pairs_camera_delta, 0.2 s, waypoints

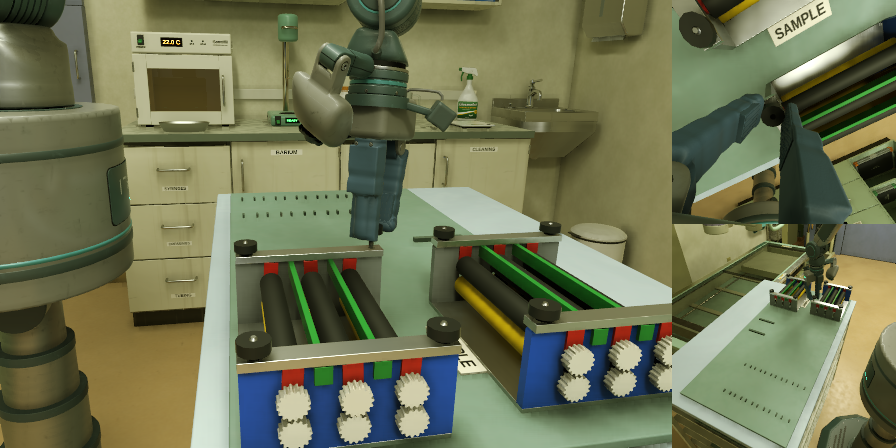R 35 5 596, -7 98 18, -54 11 -83, 25. Base. Camera 296, 1 -96 -28

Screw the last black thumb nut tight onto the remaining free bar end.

position x=+0 y=+5 z=+2 rotation rx=+0.7 ry=+0.6 rz=+0.0 grip=-25 | base forward=+1 left=-1 turn_left=+0.0
